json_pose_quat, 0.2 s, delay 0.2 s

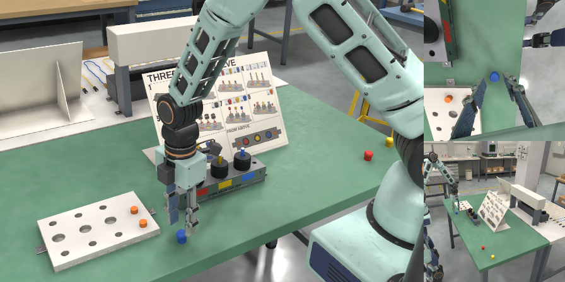R 394 247 59, 1 0 -100, -97 -26 -1, 44. Base. Camera -267 583 695, 74 -46 -50, -52 -86 2
{"arm": {"position": [0.394, 0.247, 0.059], "rotation": [0.002, -0.793, 0.609, -0.003], "gripper": 0.044}, "base": [0.000, 0.000, 0.000]}

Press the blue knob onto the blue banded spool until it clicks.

{"arm": {"position": [0.393, 0.247, 0.049], "rotation": [0.003, -0.792, 0.611, -0.002]}}
